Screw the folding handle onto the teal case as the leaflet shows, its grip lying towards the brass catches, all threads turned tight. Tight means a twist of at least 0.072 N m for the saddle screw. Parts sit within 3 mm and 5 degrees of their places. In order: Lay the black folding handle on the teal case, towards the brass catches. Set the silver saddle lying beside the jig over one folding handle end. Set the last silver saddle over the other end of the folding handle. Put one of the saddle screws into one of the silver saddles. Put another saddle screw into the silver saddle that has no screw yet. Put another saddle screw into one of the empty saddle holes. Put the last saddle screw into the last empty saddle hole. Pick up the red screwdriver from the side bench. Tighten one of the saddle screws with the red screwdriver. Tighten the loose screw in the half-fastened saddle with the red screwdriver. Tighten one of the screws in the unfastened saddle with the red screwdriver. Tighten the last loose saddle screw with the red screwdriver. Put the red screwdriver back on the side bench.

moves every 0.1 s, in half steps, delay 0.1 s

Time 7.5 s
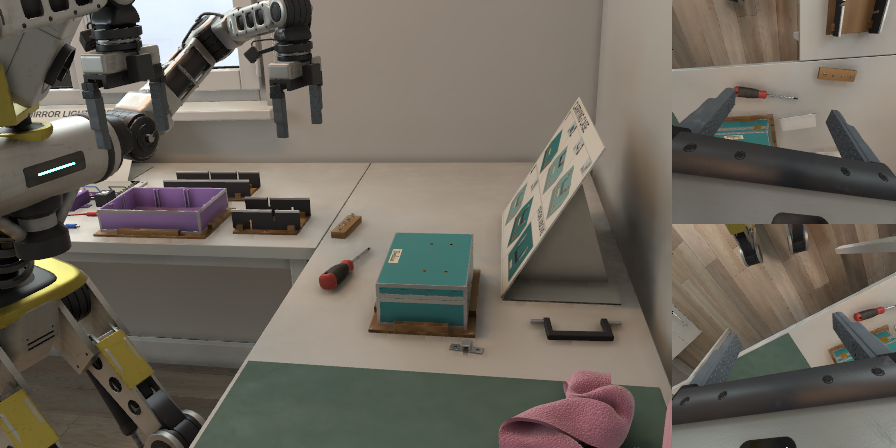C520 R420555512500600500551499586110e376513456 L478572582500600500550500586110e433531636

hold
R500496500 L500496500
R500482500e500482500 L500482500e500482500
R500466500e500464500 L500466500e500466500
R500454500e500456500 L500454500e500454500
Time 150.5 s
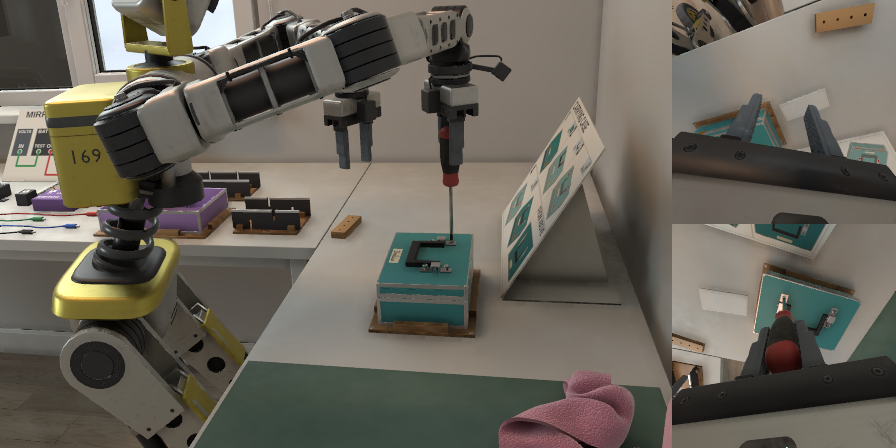C520 R543579537501600501515501401029e505525475 L503589579500600500569500572052e472533644

R500504502500618500500
R500504500500620498500
R500504500500620498500
R500504500500618498500e492480506
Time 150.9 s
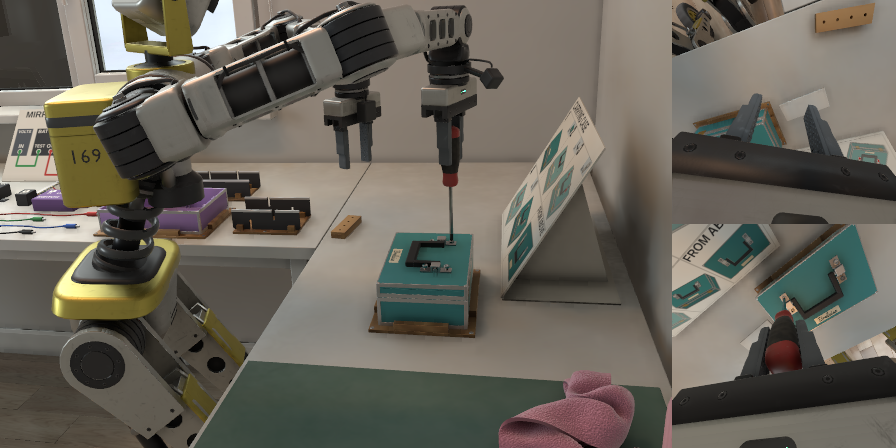C520 R543579537501600500433501425029e504522476 L503589579500600500569500572052e472533644

R500504500500618500500
R500504500500612500500
R502504500500572500500
hold
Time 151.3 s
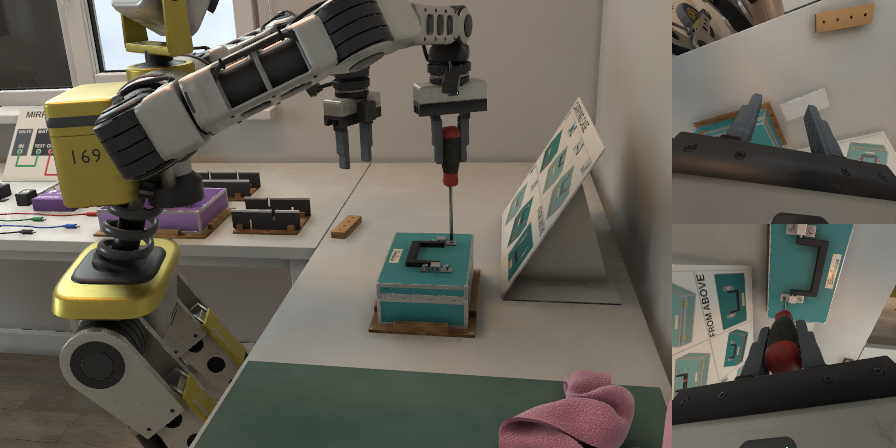C520 R542579537500600500400500497029e503519477 L503589579500600500569500572052e472533644

hold
R500504500
R500502500500492498500
R500496500500452498500
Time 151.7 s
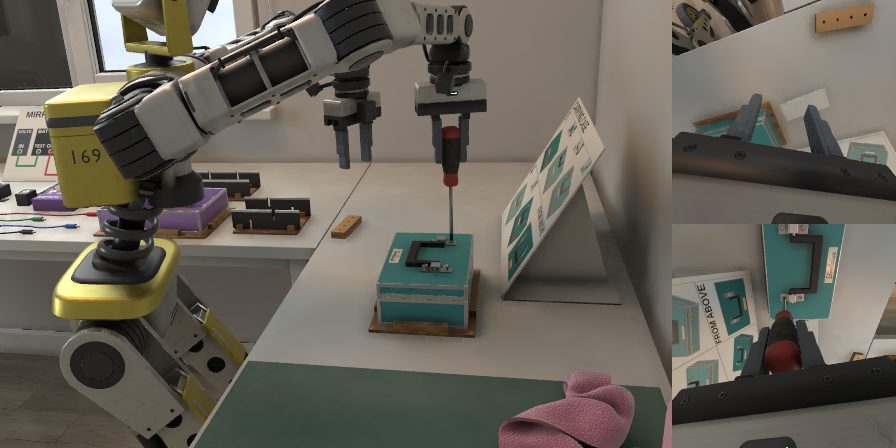C520 R542579537500600499400500501029e503518478 L503589579500600500569500572052e472533644

R502490500500408500500
R502488500500386500500
R500494500500382500500
R500500500500382500500
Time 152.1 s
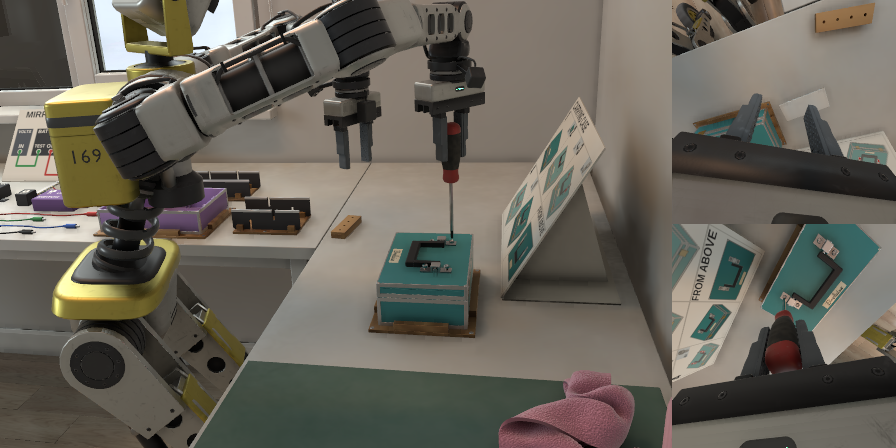C520 R543578537501600500415501448029e503520477 L504589579500600500569500572052e472533644

R500500500500382500500
R500500500500382500500
R500500500500382500500
R500500500500384500500
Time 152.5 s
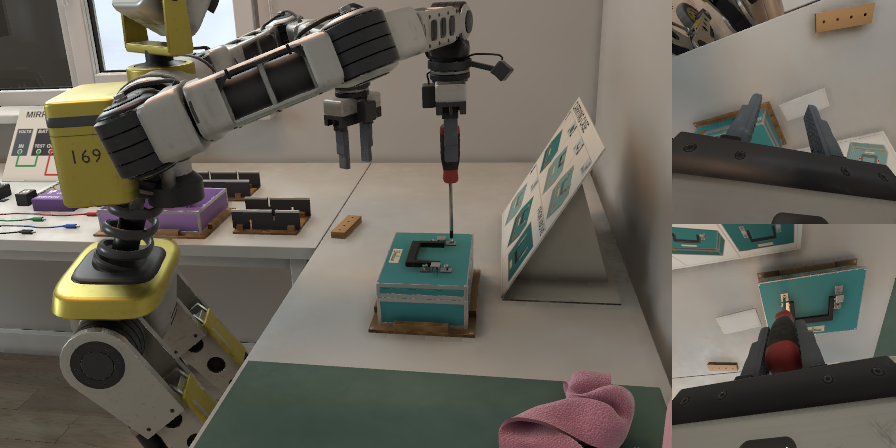C520 R543578537501600501486501401029e505523475 L504589579500600500569500572052e472533644

R500500500500384500500
R500500500500382500500
R500500500500382500500
R500500500500382500500
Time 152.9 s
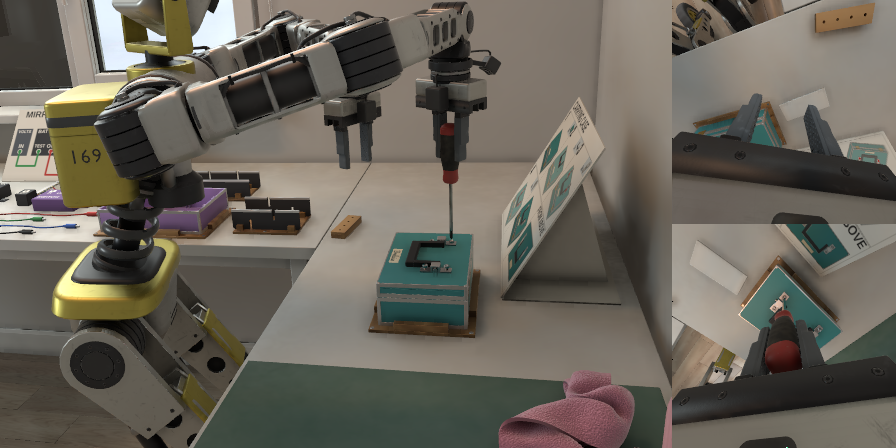C520 R543578537500600501575501434029e505526475 L504589579500600500569500572052e472533644

R500498500500382500500e500502500
R500500502500382500500
R500500502500382500500
R500500500500382500500
